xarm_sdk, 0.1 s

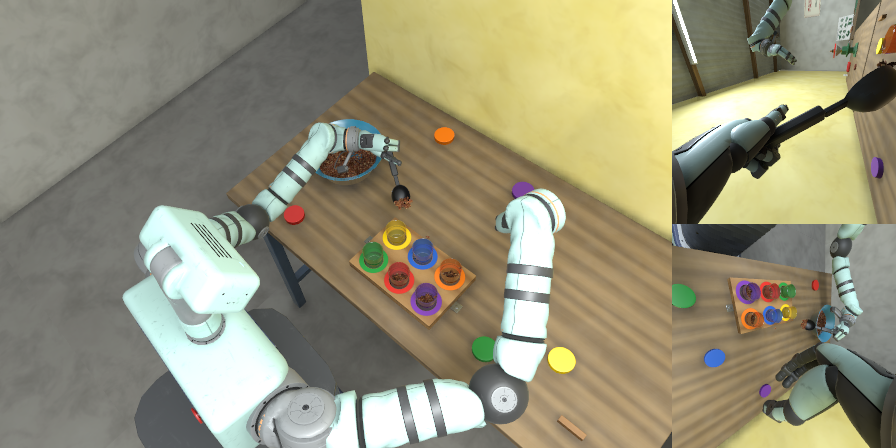R 618 -214 328, 61 -20 -77, -23 88 -41, 26, tips 13 20 104, 17 59 105, 4 59 105. L 672 193 197, 77 -42 -48, -2 73 -68, 0, tips 55 -80 66, 19 -34 51, 4 -35 46. Base. Camera 58 -500 1292, 26 49 -83, 76 -63 -13
right.set_servo_cartesian([617.7, -214.4, 328.2, -151.6, 29.4, -150.2])
right.set_gripper_position(279)
right.move_thumb(12.6, 20.0, 104.2)
right.move_index(17.3, 58.9, 105.2)
right.move_middle(3.9, 59.1, 104.8)
left.set_servo_cartesian([671.6, 193.5, 196.8, -125.1, 33.7, -139.9])
left.set_gripper_position(0)
left.move_thumb(55.2, -80.4, 66.5)
left.move_index(18.9, -34.0, 50.9)
left.move_middle(4.4, -35.4, 46.2)
base.move(0.0, 0.0, 0.0)

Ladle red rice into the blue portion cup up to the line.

right.set_servo_cartesian([617.7, -214.8, 328.1, -151.6, 29.4, -150.2])
right.set_gripper_position(274)
right.move_thumb(12.2, 20.1, 104.6)
right.move_middle(3.9, 58.9, 104.8)
left.set_servo_cartesian([665.4, 120.8, 193.3, -125.8, 34.3, -149.3])
left.move_thumb(54.3, -80.3, 67.4)
left.move_index(19.5, -35.7, 47.7)
left.move_middle(4.4, -39.2, 44.1)
base.move(0.1, 0.0, 0.0)
